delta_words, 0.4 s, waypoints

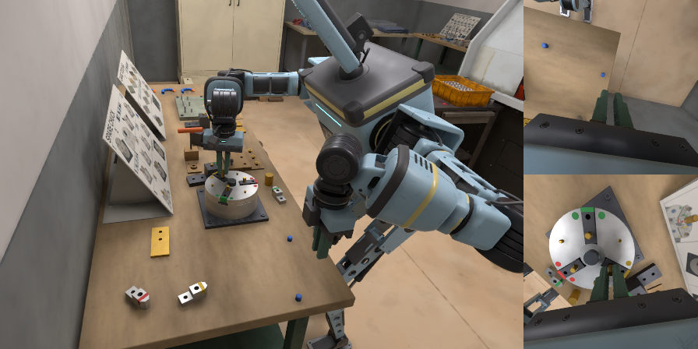R -76 544 887, 0 100 -1, -100 0 2, 9. L 153 479 502, 1 100 0, 28 0 -96, 12. Base. Camera 661, 4 53 85, 100 -8 0

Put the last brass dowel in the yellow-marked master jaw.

R down 14 cw 1 close 3 L right 1 up 1 tipaway 0 B501500500
